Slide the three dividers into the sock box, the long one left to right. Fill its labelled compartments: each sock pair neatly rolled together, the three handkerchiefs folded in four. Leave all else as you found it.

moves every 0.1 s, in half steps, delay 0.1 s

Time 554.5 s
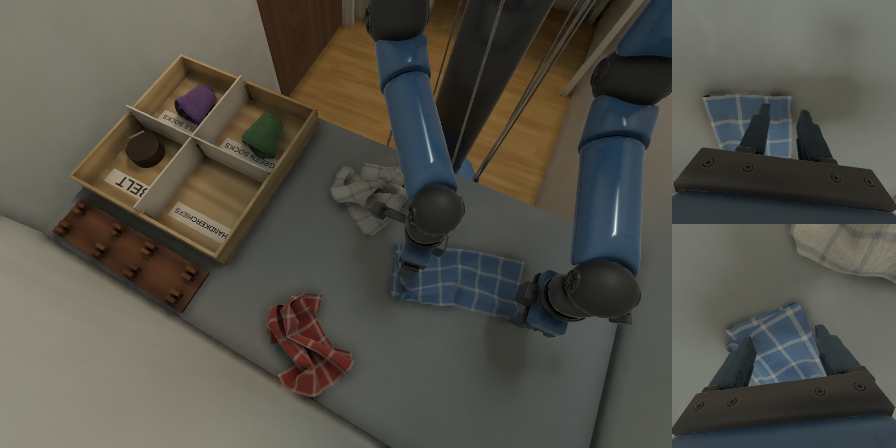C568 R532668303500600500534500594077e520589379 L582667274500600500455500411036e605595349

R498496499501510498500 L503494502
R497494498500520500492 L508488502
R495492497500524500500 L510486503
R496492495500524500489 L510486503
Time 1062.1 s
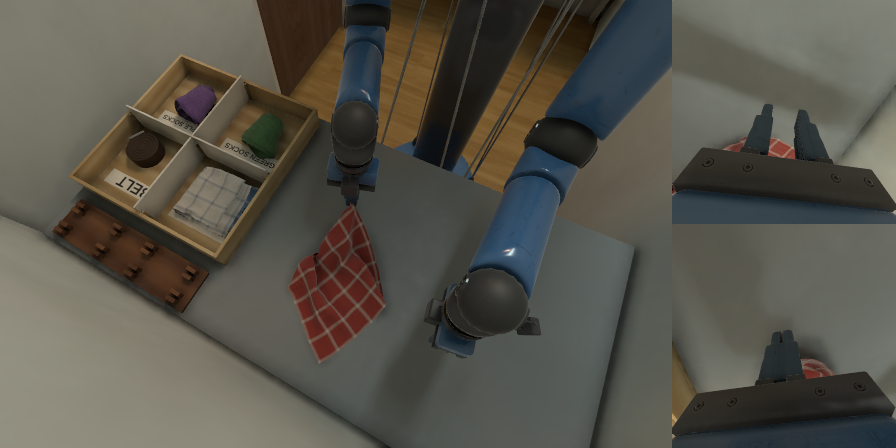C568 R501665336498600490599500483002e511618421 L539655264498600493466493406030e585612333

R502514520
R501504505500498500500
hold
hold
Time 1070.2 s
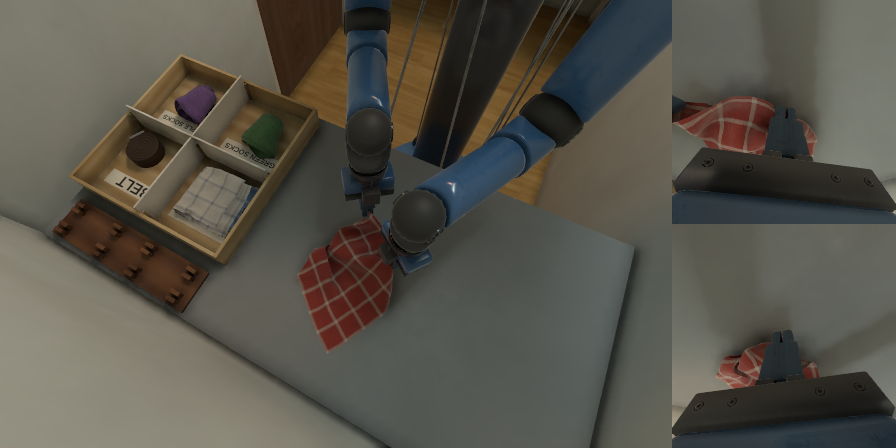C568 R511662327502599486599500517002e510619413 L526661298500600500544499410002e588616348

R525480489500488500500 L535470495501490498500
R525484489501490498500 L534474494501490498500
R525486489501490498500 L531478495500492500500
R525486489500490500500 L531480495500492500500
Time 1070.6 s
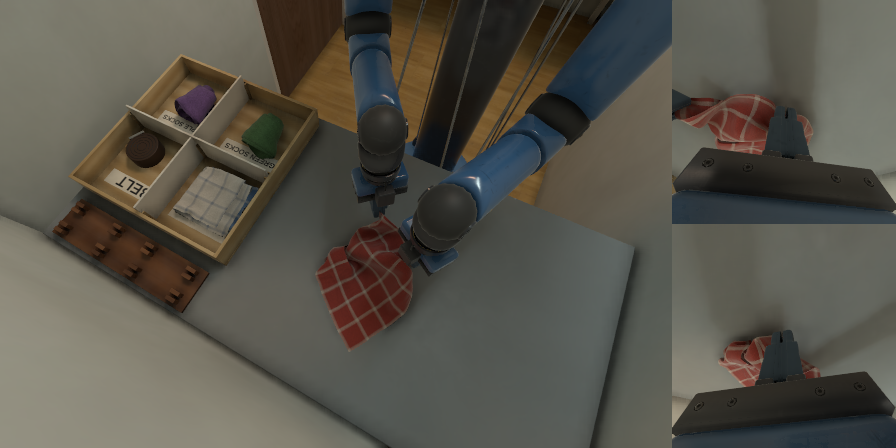C568 R516659324504599487597499525002e510618410 L534656297500600500550500413002e591617349

R527486490500490500500 L532482493501492498500
R528488488500490500500 L532484493501492498500
R528492488500492500500 L532488493500492500500
R525494489500492500500 L530492492500492500500
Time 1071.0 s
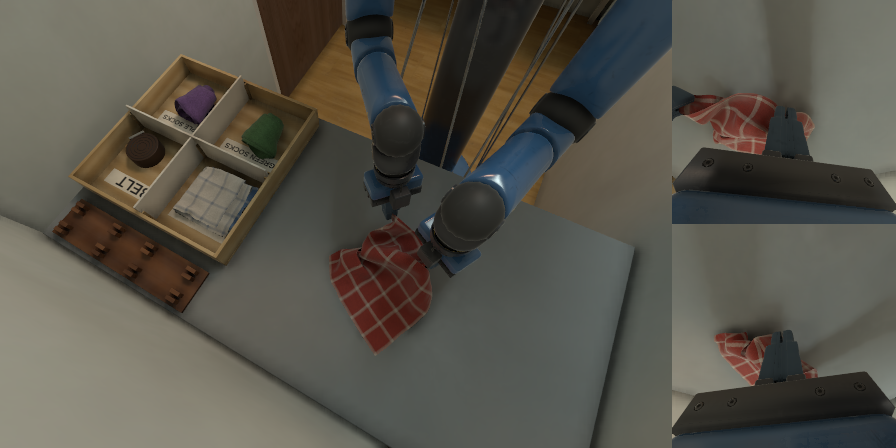C568 R522656322504599487595500532002e511618406 L541652295501600500555500417002e593617350

R515496495 L519496495
R505498499
hold
hold
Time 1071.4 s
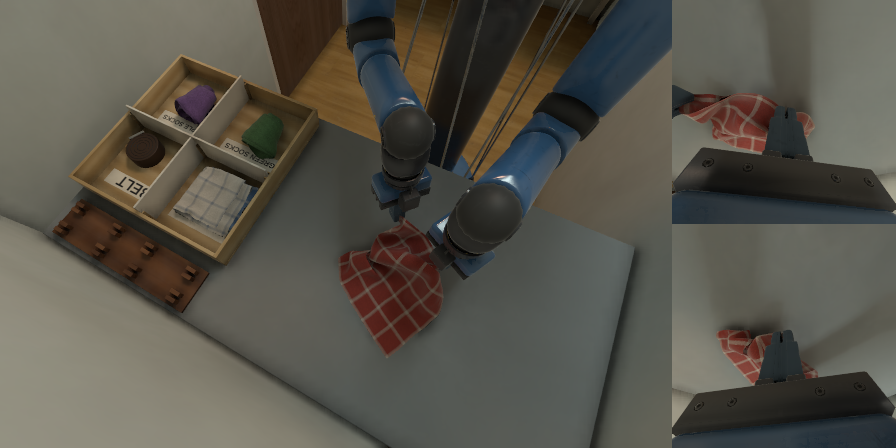C568 R524656321505599487594500534002e511618405 L543652295501600501557500418002e594618350

hold
L500498500
R500488500e499488502 L500488500e502488501
R499472502e499470502 L500470500e502470501
R499458502e499458502 L500458500e500458500
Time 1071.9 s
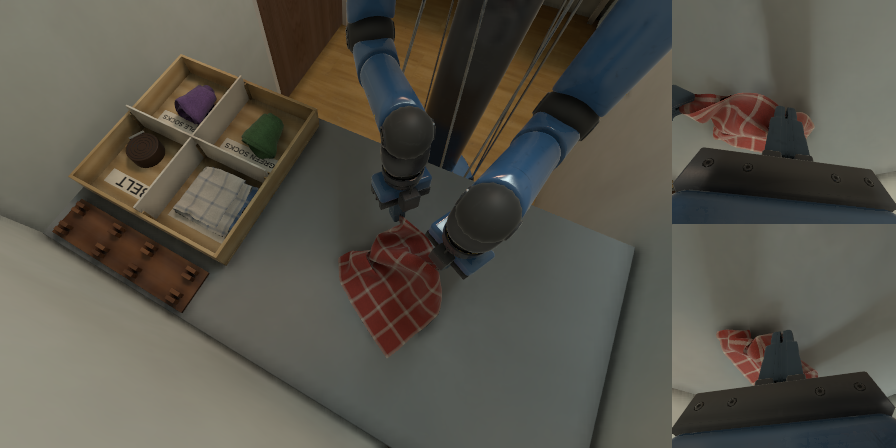C568 R524654321505599487594500534002e511615405 L543650295501600501557500418002e594615350

R500454500e500456500 L499454502e500456500
R500458500e500458500 L501458503e502458501
R500468500e499464502 L500468500e502464501
L501484498
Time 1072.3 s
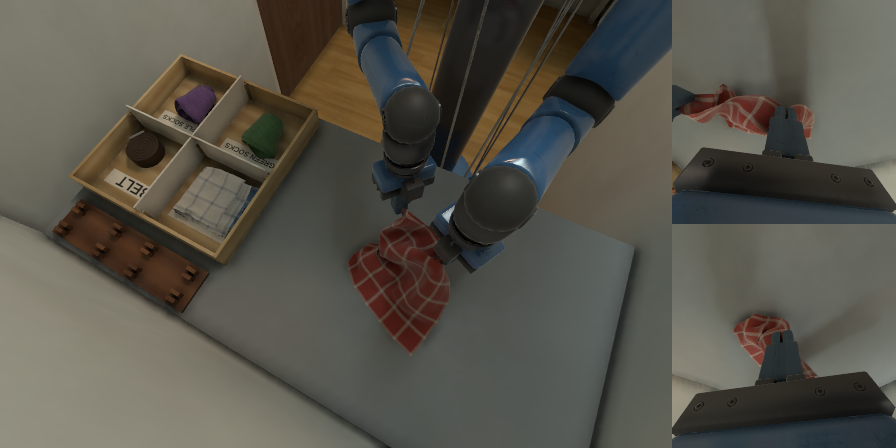C568 R524644321505599487594500534002e511606405 L543640295501600500557500418002e594605350

hold
hold
hold
hold
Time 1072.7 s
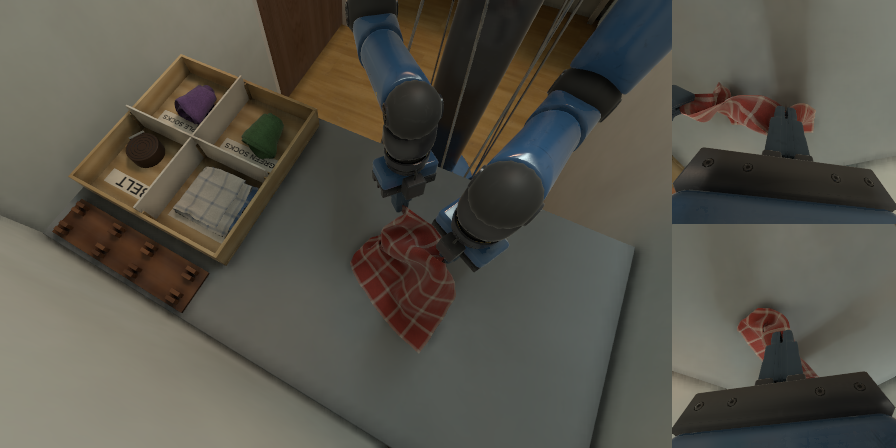C568 R524643321505599487594500534002e511606405 L543639295501600501557500418002e594605350

R502498501
R511498497500498500500 L509500496
R531502486500494500500 L529502487
R542506480500492500500 L541504482
R539508481500492500500 L538506483497498501500
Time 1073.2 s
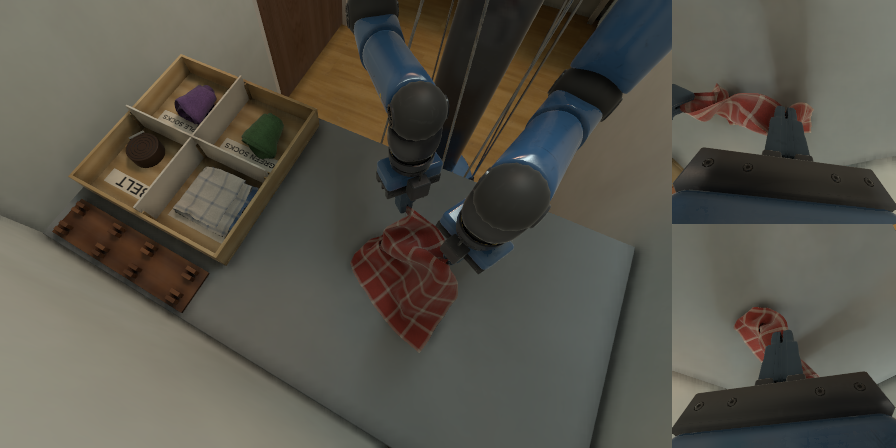C568 R528644319505599487593500537002e512605402 L547639293501600501557500418002e596605351

R531510486498492499500 L530508488
R523512492498492499500 L520510493500500500500
R509516501 L507516500
R497520505500498500500 L497526505
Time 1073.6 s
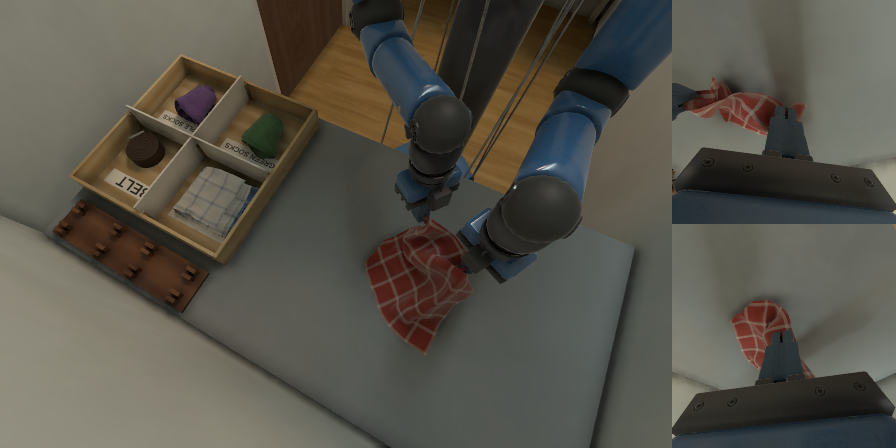C568 R534646316506599487591500542002e513605400 L553642290500600500557500418002e598606353

R489526512 L490534510
R480532514 L482544515
R476532518 L476546518
R472530521 L472542521
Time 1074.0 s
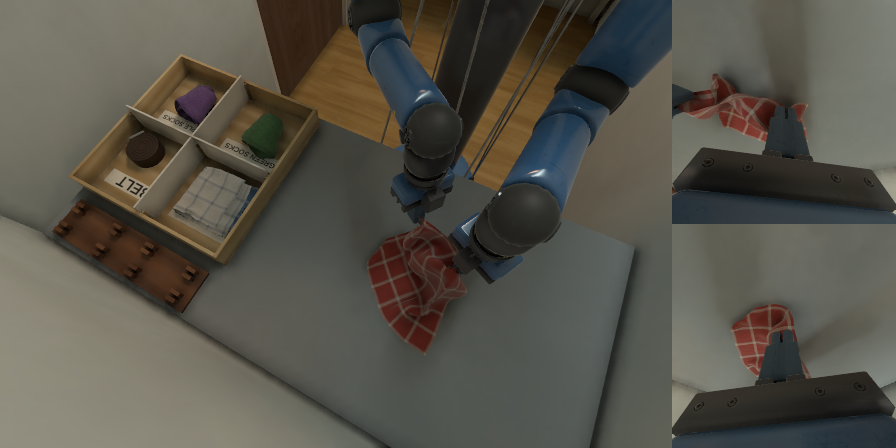C568 R531653319506599487591500542002e512606405 L550650293501600500557500418002e599606355

R472524521 L471534522
R471520522 L471524522
R469514526 L470516524
R467512529 L467514529
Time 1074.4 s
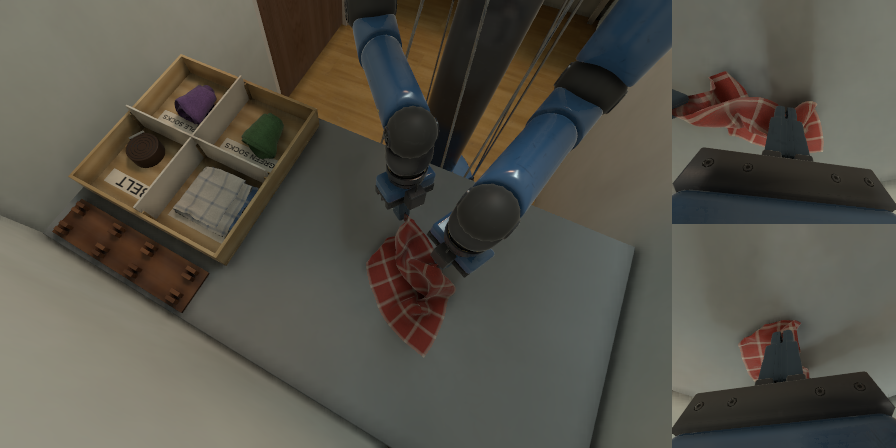C568 R525658324506599487591500542002e510606411 L543657298501600500557500418002e598606355

R466510531 L465512533
R463510532 L463510532
R462510534 L463510532
R464508535 L464510535
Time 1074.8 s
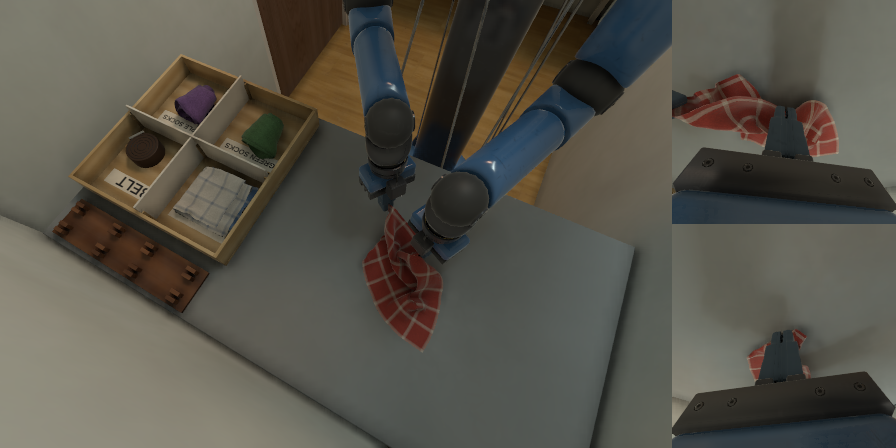C568 R517660331506599487591500542002e510606419 L536660304500600500557499418002e597606355

R467508534 L464510535
R467510534 L465510533
R466510536 L467510534
R466510536 L467510537499498502500
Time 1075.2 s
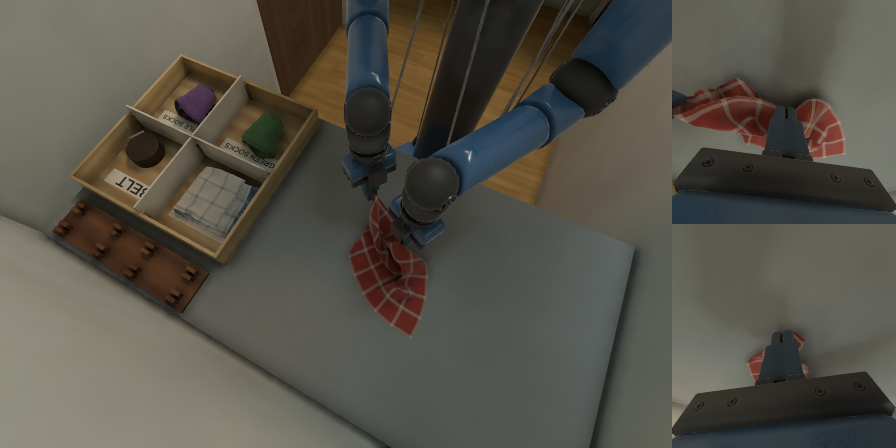C568 R509663338506599487591500542002e511605426 L528662312500600500557499418002e595606355

R466510536 L467510537
R467510537 L467510537
R468510535 L468510535
R471510534 L471512534500498500500
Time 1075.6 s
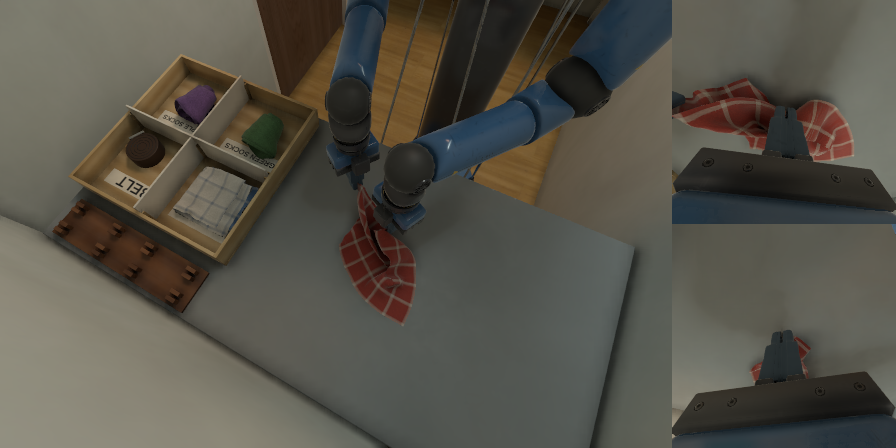C568 R502665346506599487591500542002e514604433 L520665320500600499558499419002e592605355

R474510533 L474512533
R477510533 L478512531502498501500
R479510529 L479514529
R481512528 L480516527
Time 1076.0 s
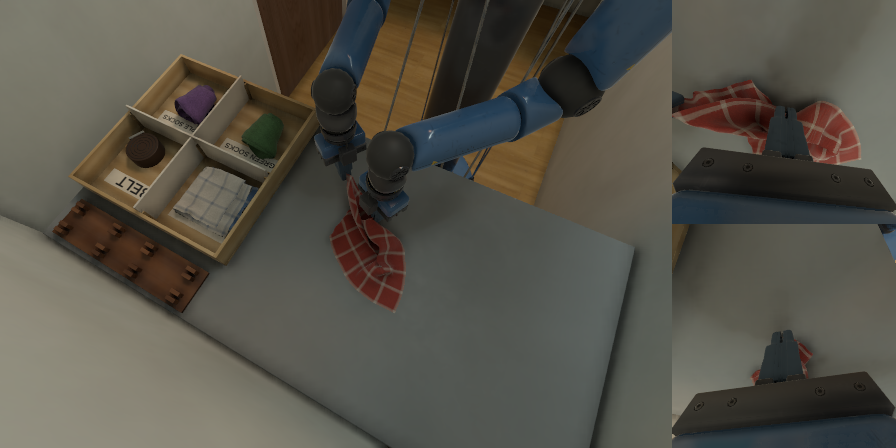C568 R496667353506599487591500542002e518603437 L515668327500600499559499419002e589605355

R482512527 L481518528500498500500
R484512528 L484520528
R487510523 L488516521
hold
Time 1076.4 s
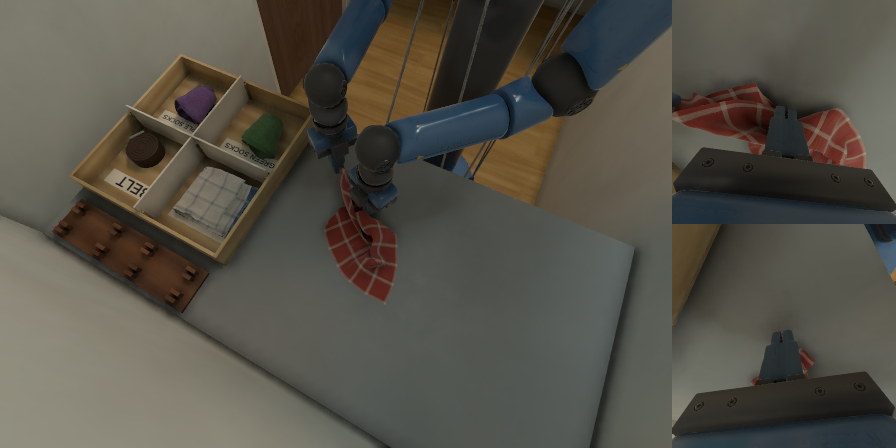C568 R492670359506599487591500542002e521602439 L511672333500600499560499420002e587604356

L499500502
hold
hold
R500496500 L500496500
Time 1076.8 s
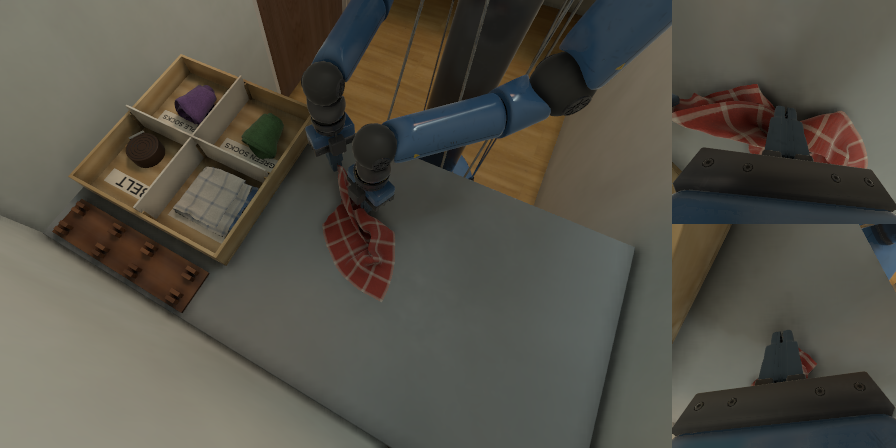C568 R492670360506599487591500542002e522602439 L511672334500600499560500420002e587604356

R500486500e500484500 L500486500e500484500
R502470501e500466500 L500470500e500466500
R502456501e500456500 L500456500e500458500
R499448502e502458501 L502448501e502458501
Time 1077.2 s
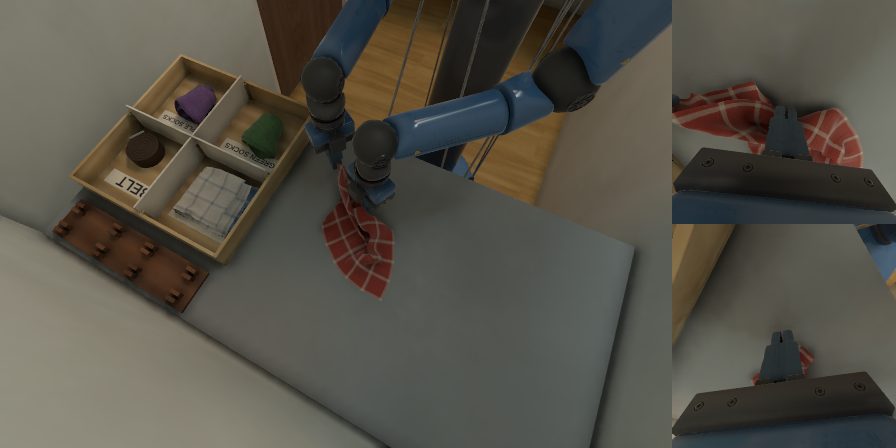C568 R492665360506599487591500542002e522596440 L510668334500600499560500420002e587599356

R500450500e502458501 L502450501e502460501
R500456500e500460500 L500456500e500460500
R500462500e500460500 L500460500e498460499
R500460500e500460500 L500460500e498460499
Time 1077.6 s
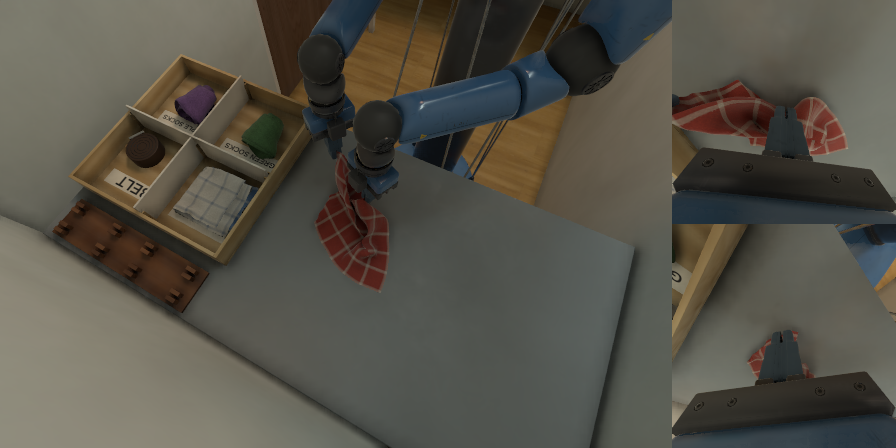C568 R492655360506599487591500542002e522587440 L511657334500600499560500420002e587590356

R500460500e500460500 L500462500e500460500
R500470500e501460498 L500470500e498460499
Re499474497 Le498474499
hold
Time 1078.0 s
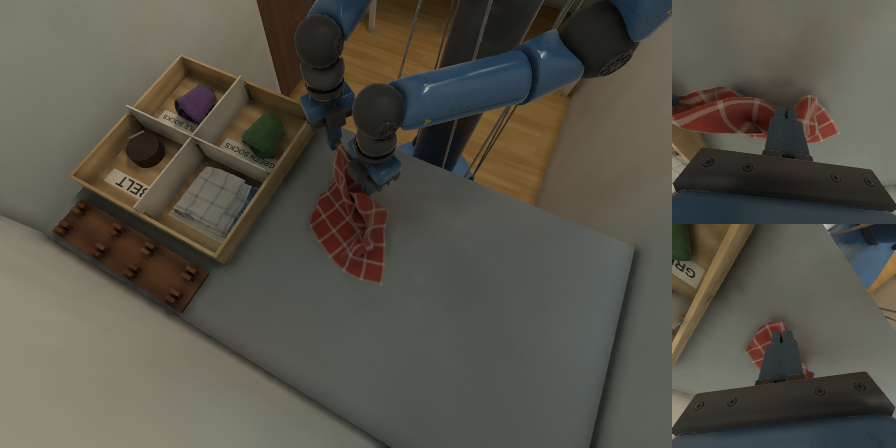C568 R492648360506599487591500542002e522579439 L511650334500600499560500420002e587582356

hold
hold
hold
R510478490499496502500 L513478494499494502500
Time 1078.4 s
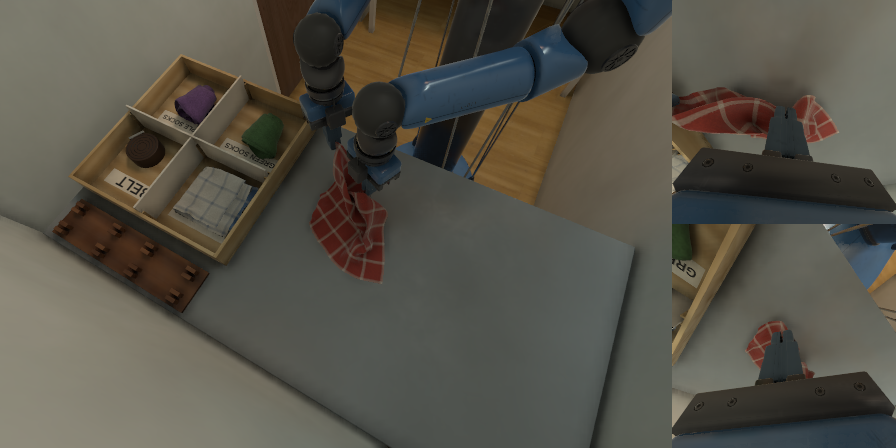C568 R492648360506599487591500542002e522579439 L511650334500600499560500420002e587582356

R518460481498494503500 L526458487496490502500
R521454475498494503500 L532452484496490502500
R521454475496494502500 L532452484496490502500
R520454477496494502500 L532454484496490502500
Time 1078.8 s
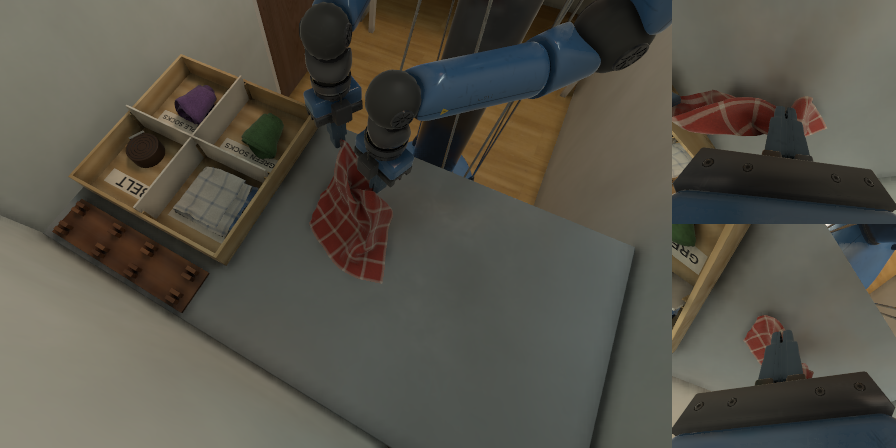C568 R496640356504599486589503546002e518580440 L516641331498600497565499424002e594583357

R522456478498496503500 L530454485494490503500
R524456479498496503500 L530454488494488503500
R524456482495494504500 L532454489496488502500
R524454482495492504500 L533452487495490504500
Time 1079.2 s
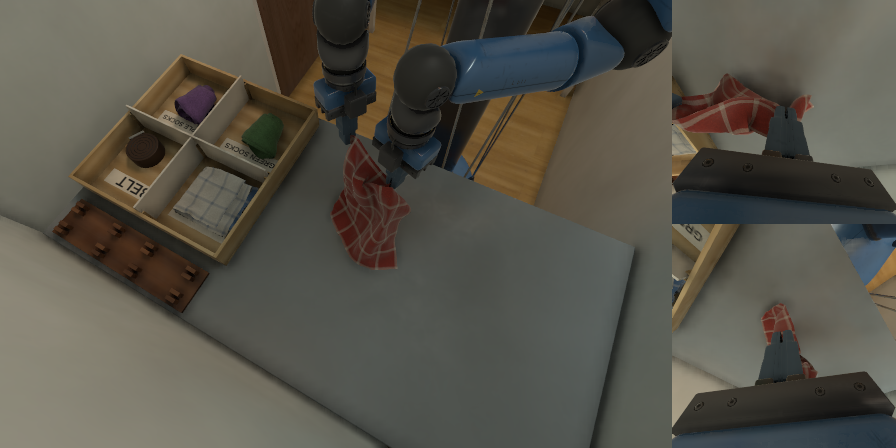C568 R500630351502599484587507549002e514580439 L523631328495600493571498430002e600583359

R527452481494492506500 L535452488493490505500
R529450482493494505500 L536450491493488505500
R529450482493494505500 L537450492493488505500
R527452481493492505500 L539452493493488505500
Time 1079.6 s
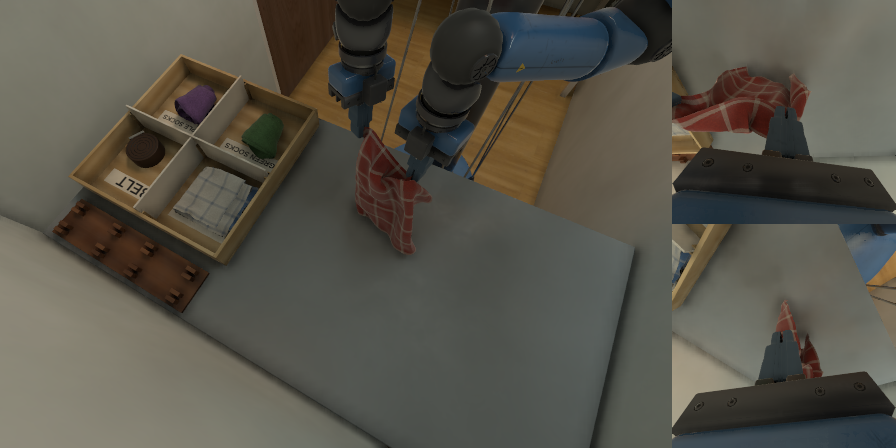C568 R506619347498598479584513552002e511581437 L530620325492599488577498436002e607583362

R526456483493492505500 L536454493494488506500
R523460484493494505500 L534460494494490506500
R521466484493494505500 L530466496493490505500
R520472486495494504500 L527470497494492503500
